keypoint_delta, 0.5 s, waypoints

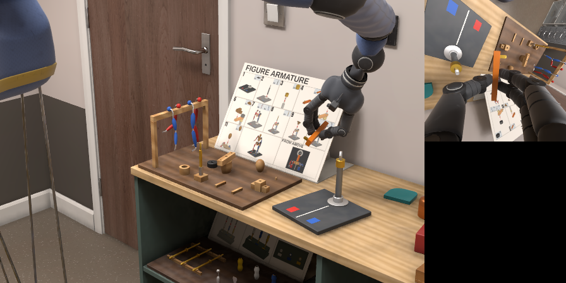R 277 613 1704, -34 85 41, -77 -50 39, 7, tips 0 -15 176, 15 14 178, -15 14 178. Base. Camera 825, 0 35 94, 100 1 0

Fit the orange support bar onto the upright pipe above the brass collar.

R548554425430396580457386568t500512495i500491496m500491497 B500500500
